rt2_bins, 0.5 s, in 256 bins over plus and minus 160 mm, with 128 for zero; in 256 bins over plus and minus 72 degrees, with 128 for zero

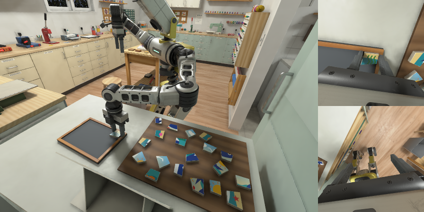R 298 -167 296, 0 0 -100, 0 -100 0, 110. L 458 302 26, 0 0 -100, -50 86 0, 45. Base. Camera 533 826 510, -40 -73 -55, -89 46 4

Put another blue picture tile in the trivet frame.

0 128 128 128 128 128 128 0 127 129 139 128 128 129 150 128 128 128
